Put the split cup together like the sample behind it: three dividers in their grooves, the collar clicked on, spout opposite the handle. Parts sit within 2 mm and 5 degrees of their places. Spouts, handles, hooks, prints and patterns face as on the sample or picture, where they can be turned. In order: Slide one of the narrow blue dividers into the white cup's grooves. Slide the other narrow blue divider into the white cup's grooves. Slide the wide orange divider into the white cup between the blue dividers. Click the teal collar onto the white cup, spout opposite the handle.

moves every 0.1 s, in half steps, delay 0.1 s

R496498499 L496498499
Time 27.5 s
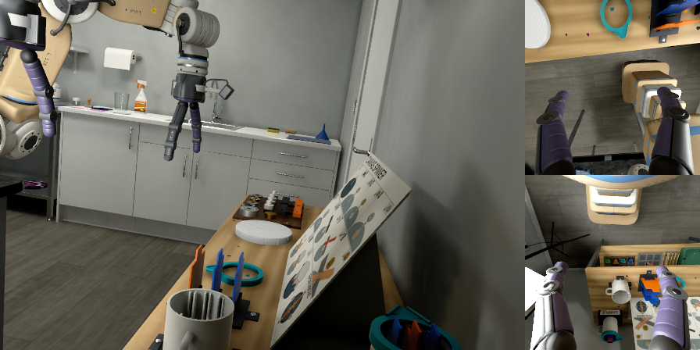C510 R426519377500600500519500598126t500426646i500574647e389469336 L465530462500600500481500402126t500575646i500426647e410465445

B500502500
B499509500
B498519500
L499498504 B497528500
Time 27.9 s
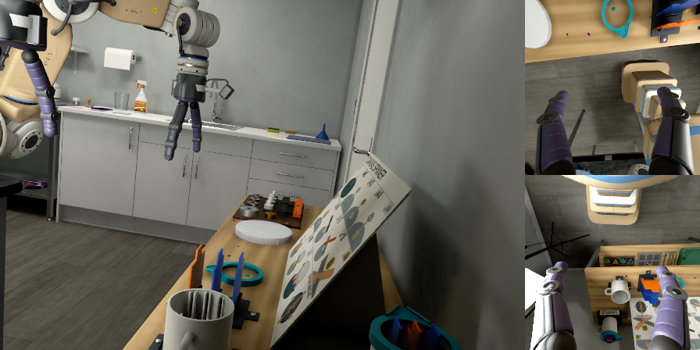C510 R427519379500600500519500598126t500426646i500574647e389469338 L465530464500600500481500402126t500575646i500426647e410465446

R498498506 B497537499
B496546499
B496553499
B495559500
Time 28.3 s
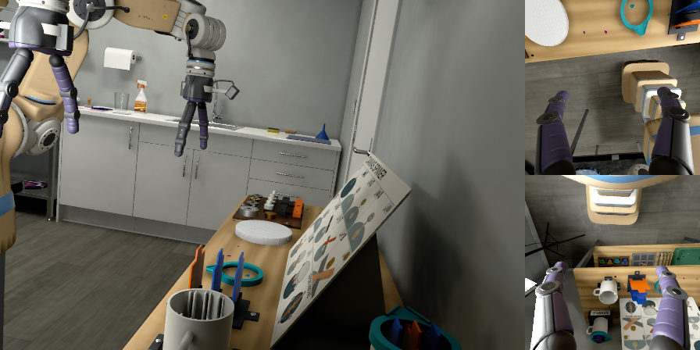C510 R428519395500600500519500598126t500426646i500574647e390469352 L467530480500600500481500402126t500575646i500426647e411465460

B494563500
B494567500
B494570499
B494570499
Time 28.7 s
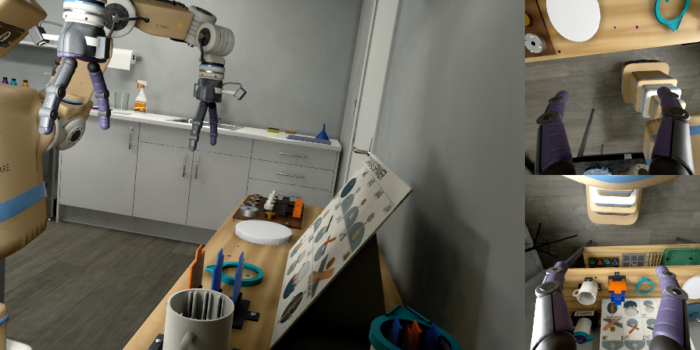C510 R431519421500600500519500598126t500426646i500574647e393469377 L469530506500600500481500402126t500575646i500426647e414465486

B494568499
B494566500
B494562500
B495558500
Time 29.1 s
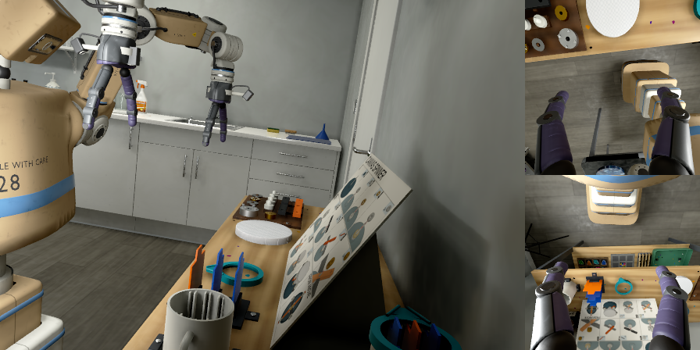C510 R434519449499600500520501598126t500426646i500574647e396469405 L473530534500600500481500402126t500575646i500426647e417465514

B496551499
B496545499
B496536500
B497528500
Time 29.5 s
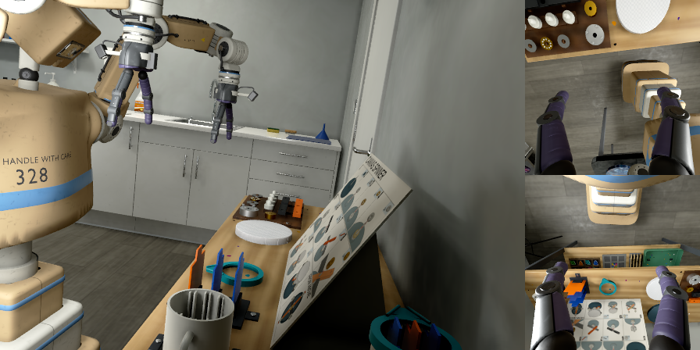C510 R436519469499600500520501598126t500426646i500574647e398469426 L475530554500600500480500402126t500575646i500426647e420465535

B499518500
B500508500
hold
hold
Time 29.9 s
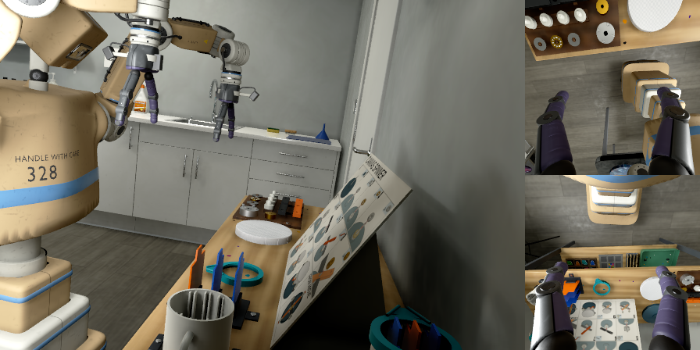C510 R437519476499600500520501598126t500426646i500574647e399469434 L476530560500600500480500402126t500575646i500426647e421465543

hold
hold
hold
hold
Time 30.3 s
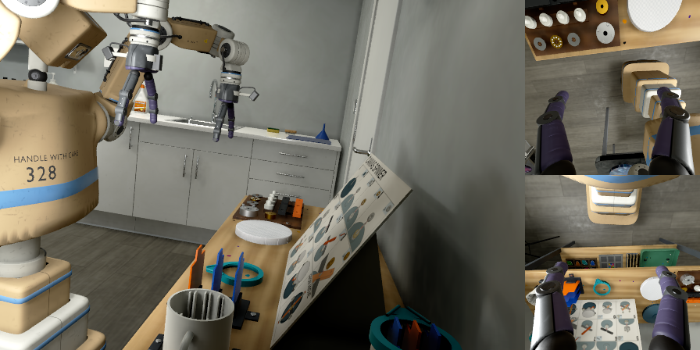C510 R437519475499600500520500598126t500426646i500574647e399469434 L476530560500600500481500402126t500575646i500426647e421465543

hold
R496498499
R495498502503506503500
R494500511508514507500
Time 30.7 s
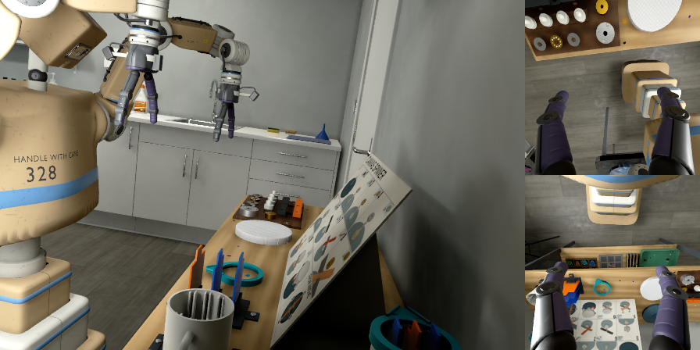C510 R437519475499600500520500598126t500426646i500574647e399469434 L476530560500600500480500402126t500575646i500426647e421465543

R493500521517526512500
R494496530524538517500e507500479
R497494539528550523500e508500471
R507490547533560527500e512502466
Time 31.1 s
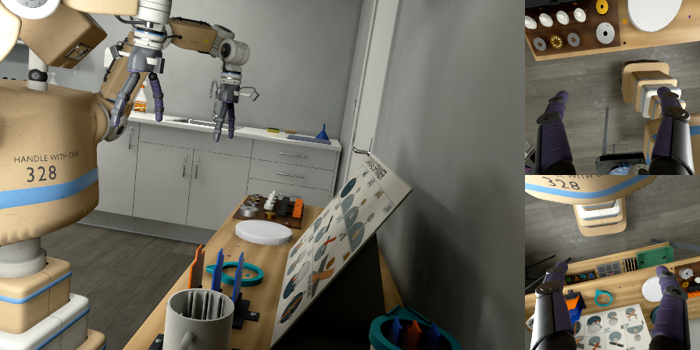C510 R436519481491599513540492591126t500426646i500574647e400469432 L476530560500600500480500402126t500575646i500426647e421465543

R520486550536570530500e516504461
R539482550539582533500e518504455
R561484543541590534500e517506453
R584488528539596533500e516508448
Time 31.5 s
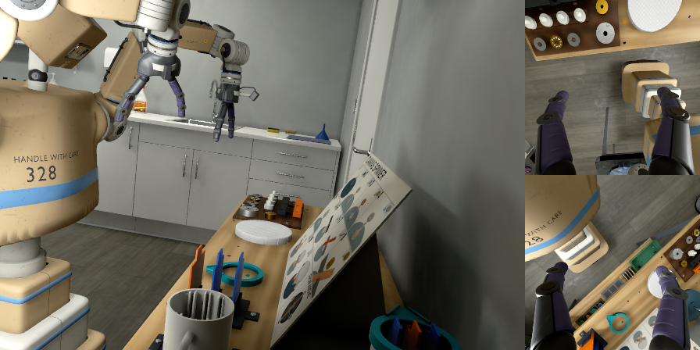C510 R442516492484589543582487556126t500426646i500574647e403469424 L476530560500600500480500402126t500575646i500426647e421465543

R604494507535602534500e516512444
R615506481530606530500e514512443
R624522451524608528500e510514442
R624538419518610526500e510516442
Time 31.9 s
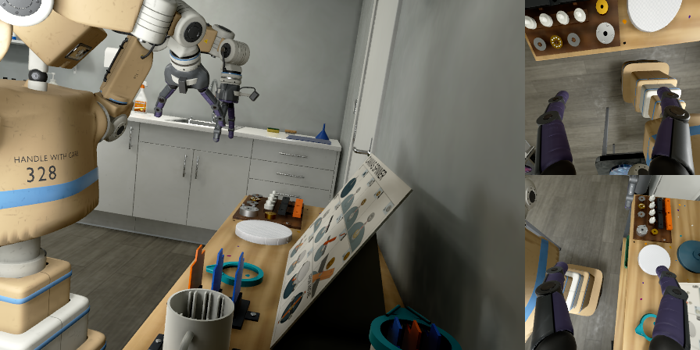C510 R464517493506575566599503487126t500426646i500574647e406472414 L476530560500600500480500402126t500575646i500426647e421465543

R618554389511610523500e510518442
R598562367502604518500e509520446
R578568347495598513500e507520450
R554568337488590511500e506522453
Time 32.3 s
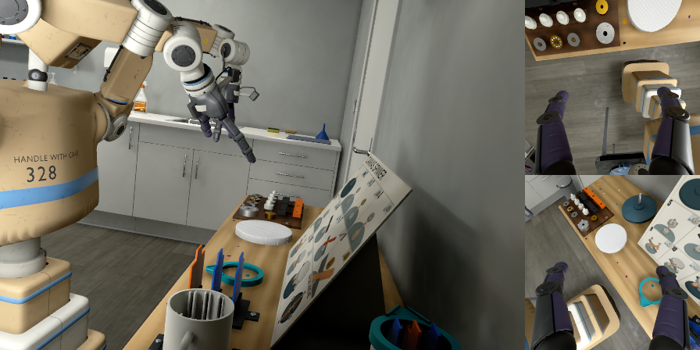C510 R487528470541574554563520425126t500426646i500574647e408475402 L476530560500600500480500402126t500575646i500426647e421465543

R532562339485580507500e503520461
R513556345481570506500e504520465
R500544358480560503500e504518472
R490532373478550503500e504516476
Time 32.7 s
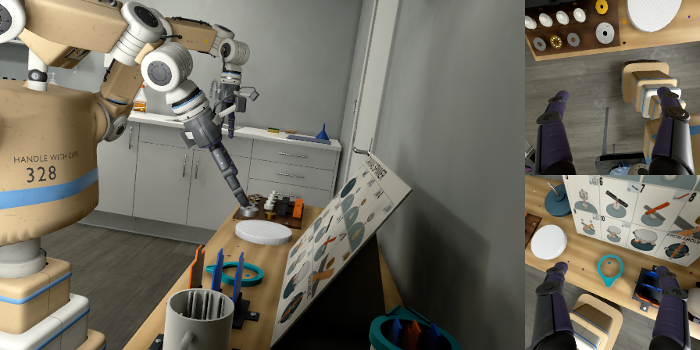C510 R494541437556580520515513402126t500426646i500574647e408479392 L476530560500600500480500402126t500575646i500426647e421465543

R484522395480540501500e504514482
R485514423485528501500e504510489
R489508447489520500500e504508495
R493502472494510500500
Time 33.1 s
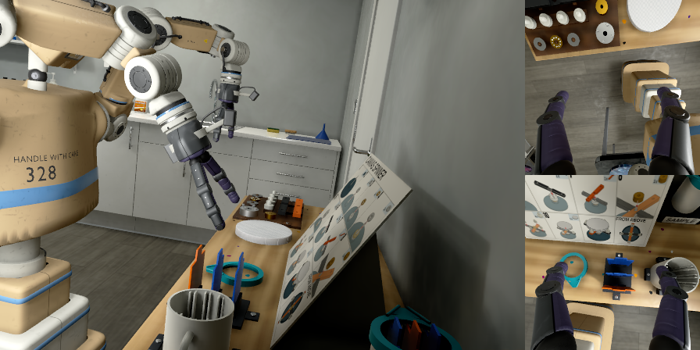C510 R491546417558582496491502400126t500426646i500574647e408482387 L476530560500600500480500402126t500575646i500426647e421465543

hold
hold
hold
hold
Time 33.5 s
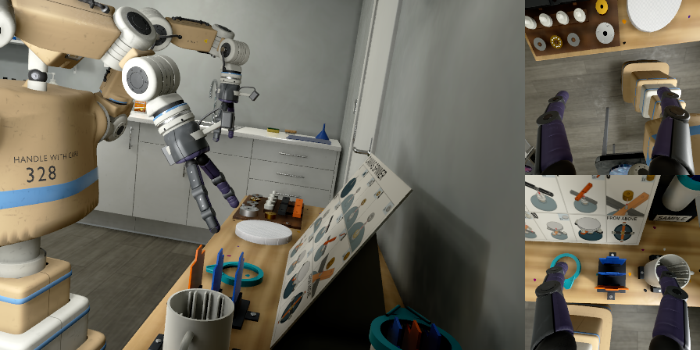C510 R491546415557582493488500401126t500426646i500574647e408482387 L476530560500600500480500402126t500575646i500426647e421465543

hold
R496494501
hold
hold
hold
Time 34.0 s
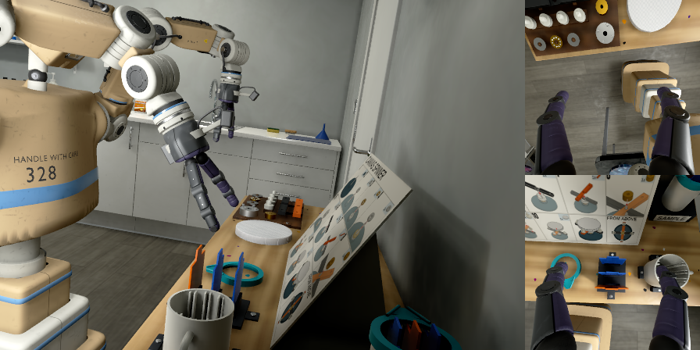C510 R491546415557582493488500401126t500426646i500574647e407482387 L476530560500600500480500402126t500575646i500426647e421465543

R497502501t500504500i500495500
R497506501t500512500i500488500
R497510501t500512500
R498512499t500510500i500489500
R496514499t500507500i500489500
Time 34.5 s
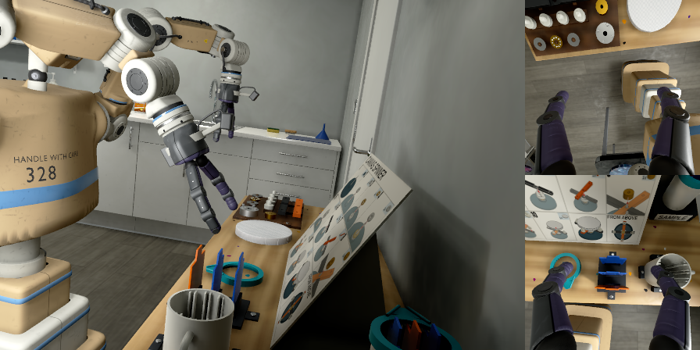C510 R491547415557582493488500401112t500436646i500564647e408483387 L476530560500600500480500402126t500575646i500426647e421465543

R496514499t500505500i500489500
R498514499t500505500i500489500
R498512499t500506500i500489500
R497512501t500507500i500489500
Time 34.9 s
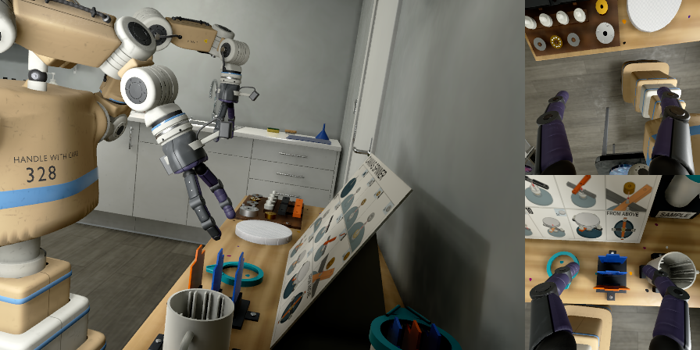C510 R491550415557582493488500401092t500443646i500552647e409484386 L476530560500600500480500402126t500575646i500426647e421465543

R496512501t500508500i500489500
R496514499498502499500t500508500i500489500
R498512499t500508500i500488500
R497512501t500508500i500488500
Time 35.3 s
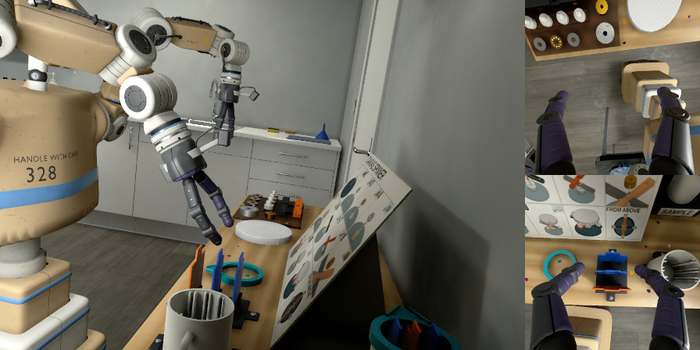C510 R490553415558581493487500401071t500452646i500539647e410485385 L476530560500600500480500402126t500575646i500426647e421465543

R497514501t500508500i500495500
R496518499t500510500i500495500
R496522499t500512500
R498524499t500505499i500490498
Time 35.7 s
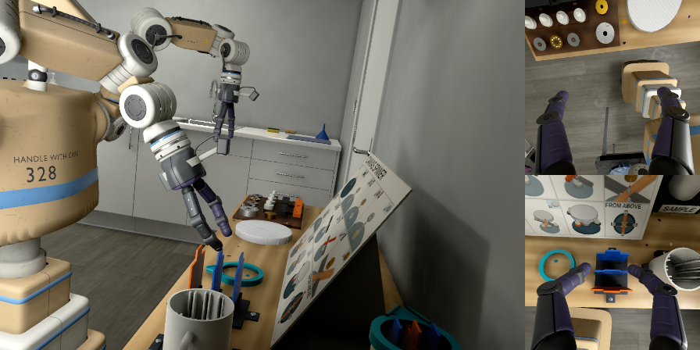C510 R490557415557581492487499401051t500462647i500530647e411487385 L476530560500600500480500402126t500575646i500426647e421465543

R498526499t500520494i500469488
R497518501t500508498i500491497
R497510501t500501501i500508502
Rt500496502i500516504
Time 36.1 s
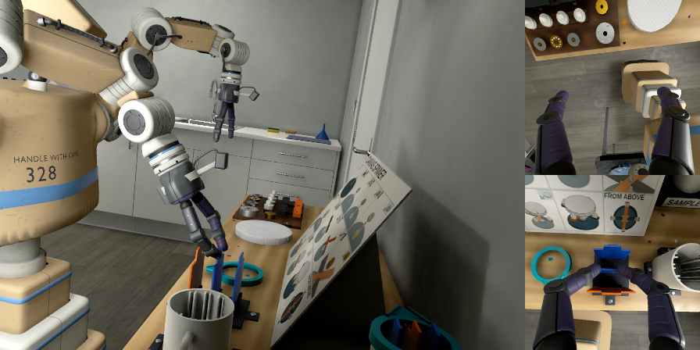C510 R490562414558581492487499401022t500475644i500514643e412489384 L476530560500600500480500402126t500575646i500426647e421465543

R498500499t500496502i500514503
R498496499501500498500t500499501i500505501
Ri500500501
Rt500501500i500498500
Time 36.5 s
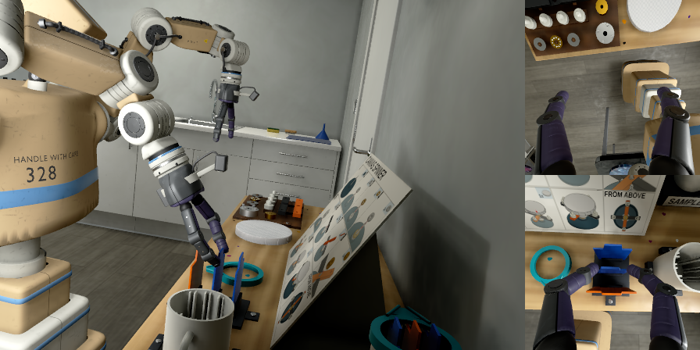C510 R490563414558581492487500401041t500471646i500529647e413490384 L476530560500600500480500402126t500575646i500426647e421465543

hold
hold
hold
hold
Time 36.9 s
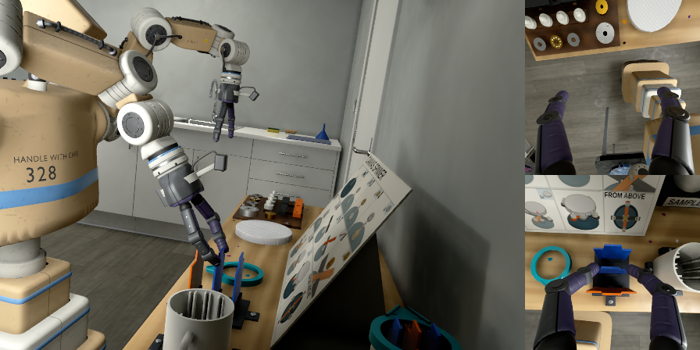C510 R490563414558581492487500401039t500472646i500528647e412490384 L476530560500600500480500402126t500575646i500426647e421465543

Rt500509500i500491500
Rt500503499i500497499
Rt500502500i500498500
Rt500506500i500495500
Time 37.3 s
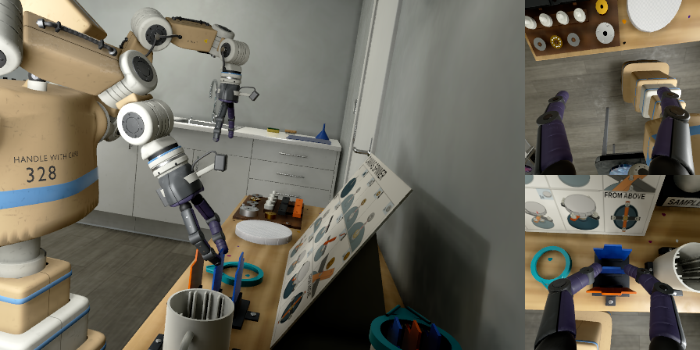C510 R490563414558581492487500401029t500477646i500523647e412490384 L476530560500600500480500402126t500575646i500426647e421465543

Rt500505500i500496500
Rt500506500i500495500
Rt500502499i500496499
Rt500507498i500490497
Rt500510496i500484494
Rt500512496i500483494
R497494501i500483494
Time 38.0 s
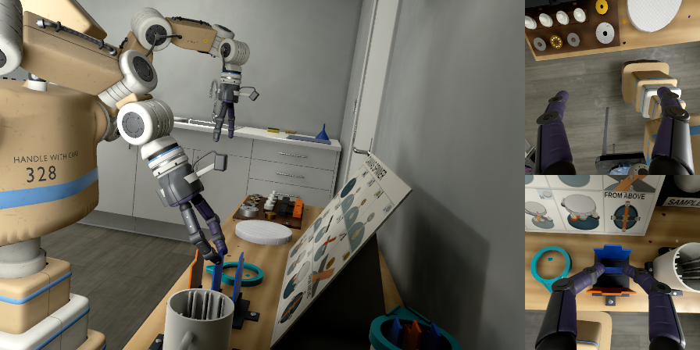C510 R490563414558581492487500401023t500481646i500521646e412490384 L476530560500600500480500402126t500575646i500426647e421465543

R497480501t500512496
R497456501
R498426499
R497404497
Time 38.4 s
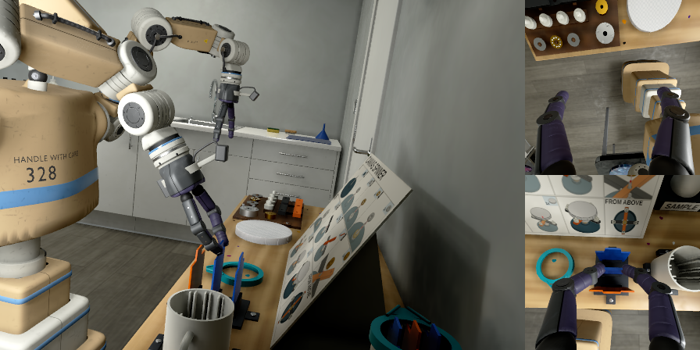C510 R490557415558581492487500401022t500482646i500521646e411488384 L476530560500600500480500402126t500575646i500426647e421465543

R496392492
R494398476e466462511
R487432442
R482462409
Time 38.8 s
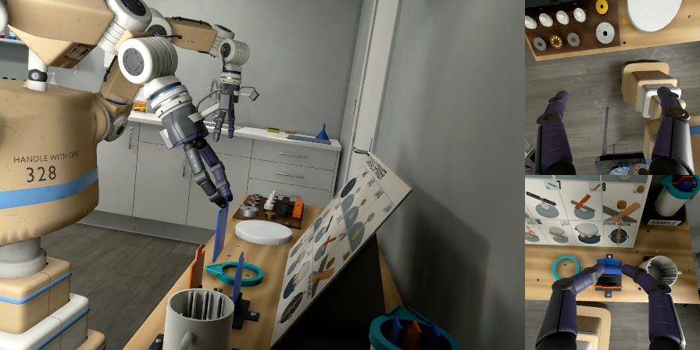C510 R490537411558581492487500401022t500482646i500521646e405480386 L476530560500600500480500402126t500575646i500426647e421465543

R479488391
R478496384
R478504390
R480512406
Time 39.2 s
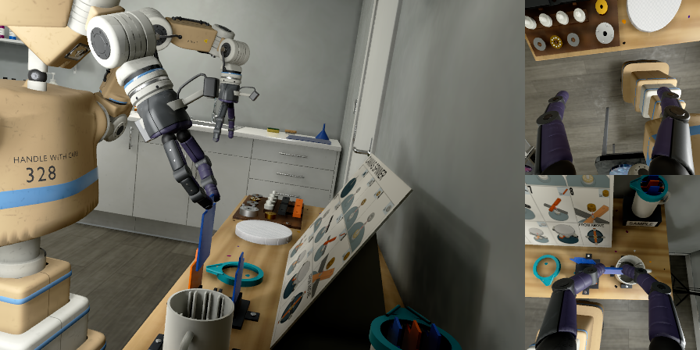C510 R486535389558581493487500401022t500482646i500521646e396482375 L476530560500600500480500402126t500575646i500426647e421465543

R485526440
R493530472
R498524493
R497510501
